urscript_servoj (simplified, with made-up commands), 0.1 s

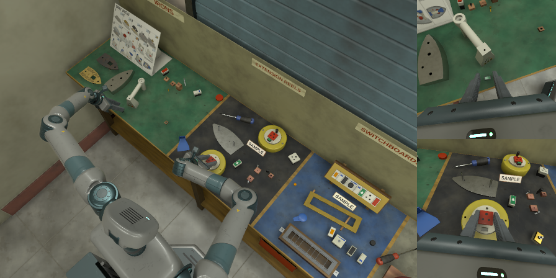R joints 71 -14 -104 87 -149 93 108, 574 223 64, 67 -1 -74, -1 -100 0, 41. L joints 83 89 -120 60 -37 40 -65, 455 846 49, 49 -7 -87, -14 -99 0, 37. Torso joints 769. Camera 105 -362 1657, 30 38 -88, 71 -70 -6
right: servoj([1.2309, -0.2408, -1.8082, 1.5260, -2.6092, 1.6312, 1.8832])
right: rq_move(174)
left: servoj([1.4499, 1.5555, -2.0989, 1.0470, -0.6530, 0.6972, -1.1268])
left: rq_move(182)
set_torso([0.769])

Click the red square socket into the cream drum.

right: servoj([1.2299, -0.2415, -1.8077, 1.5226, -2.6070, 1.6290, 1.8808])
right: rq_move(154)
left: servoj([1.4490, 1.5551, -2.0995, 1.0467, -0.6511, 0.6965, -1.1282])
